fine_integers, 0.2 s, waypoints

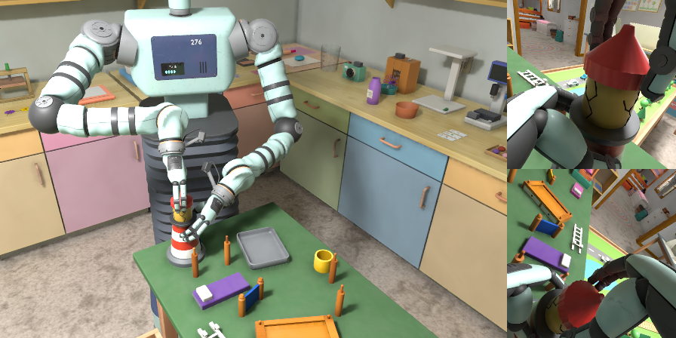R 452 -62 918, -1 1 -100, 100 -7 -1, 63, tips 13 2 104, 18 77 105, 4 77 106. L 452 -60 832, -8 -82 -57, -100 10 0, 55, tips 13 -6 104, 17 -72 105, 3 -74 105. Base. Camera 1353 -95 1512, -85 20 -49, 23 97 1
45237,-6189,91845,-22936,-21303,-11,6278,1281,163,10441,1776,7685,10531,359,7718,10554,45227,-5966,83178,15488,-17069,8061,5469,1274,-559,10437,1697,-7183,10533,336,-7392,10517,0,0,0

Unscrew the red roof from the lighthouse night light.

45305,-6169,91838,-26638,-16672,12,6296,1262,122,10444,1701,7788,10522,266,7694,10550,45254,-5873,83078,15490,-17052,8064,4064,1525,-4707,9337,1698,-4582,10033,440,-5740,10215,31,-34,0
